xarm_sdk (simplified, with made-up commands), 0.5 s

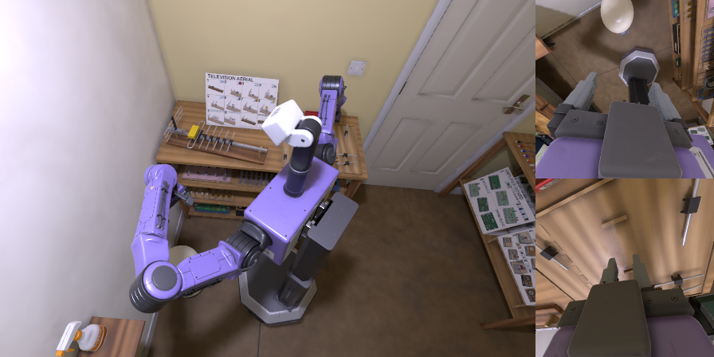R 215 -717 86, 0 1 -100, -92 -40 0, 29. L 380 250 323, 0 0 -100, 0 -100 0, 94. Base. Camera -123 451 1233, 29 -47 -83, -80 -59 6
right.set_servo_cartesian([215.2, -716.8, 86.3, -179.8, 0.5, -66.4])
right.set_gripper_position(261)
left.set_servo_cartesian([379.6, 250.4, 322.7, 179.8, 0.2, 0.0])
left.set_gripper_position(850)
base.move(0.0, 0.0, 0.0)

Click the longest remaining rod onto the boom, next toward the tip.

right.set_servo_cartesian([127.8, -816.6, 69.4, -180.1, 0.1, -66.4])
left.set_servo_cartesian([379.7, 250.5, 322.6, 179.8, 0.2, 0.0])
base.move(-0.1, 0.0, 0.0)
